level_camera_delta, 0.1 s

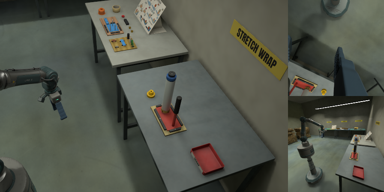R -427 1143 978, 0 100 0, -61 0 79, 90. Base. Camera 1551, 4 72 69, 100 -6 0

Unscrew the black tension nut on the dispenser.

R499479500
